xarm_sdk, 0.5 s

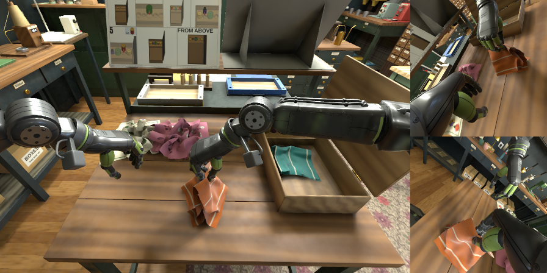R 424 10 126, 0 0 -100, 4 100 0, 0, tips 15 36 125, 22 51 126, 5 51 126, -12 47 121, -28 49 109. L 429 213 154, 2 1 -100, -70 71 -1, 36, tips 15 -21 125, 21 -72 125, 4 -72 125, -13 -73 122, -27 -75 109. Base. Head 0 40. Camera 108 15 537, 76 -1 -65, 0 -100 1
right.set_servo_cartesian([424.4, 10.1, 126.2, -179.8, 0.3, 177.7])
right.set_gripper_position(0)
right.move_thumb(14.7, 36.0, 125.0)
right.move_index(21.6, 50.6, 125.7)
right.move_middle(4.5, 50.8, 126.0)
right.move_ring(-12.4, 47.0, 121.2)
right.move_little(-27.9, 49.0, 109.4)
left.set_servo_cartesian([429.3, 213.4, 153.8, -179.6, 0.8, -135.4])
left.set_gripper_position(317)
left.move_thumb(14.9, -21.2, 124.6)
left.move_index(21.3, -71.8, 124.9)
left.move_middle(4.1, -72.3, 125.5)
left.move_ring(-12.6, -73.1, 121.9)
left.move_little(-27.5, -75.1, 109.3)
base.move(0.0, 0.0, 0.0)
head.move(0.0, 40.1)

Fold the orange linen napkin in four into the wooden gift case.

right.set_servo_cartesian([436.8, -17.6, 198.4, -179.8, 0.3, 167.3])
right.move_thumb(18.5, 68.7, 109.7)
right.move_index(19.1, 33.1, 117.6)
right.move_middle(4.8, 40.0, 120.4)
right.move_ring(-12.4, 46.8, 121.1)
right.move_little(-27.9, 48.9, 109.4)
left.set_servo_cartesian([429.5, 213.4, 154.1, -179.6, 0.9, -135.4])
left.set_gripper_position(321)
left.move_thumb(15.2, -21.1, 124.8)
left.move_middle(4.1, -72.4, 125.2)
left.move_ring(-12.5, -72.5, 121.9)
left.move_little(-27.4, -75.1, 109.3)
base.move(-0.1, 0.0, 0.0)
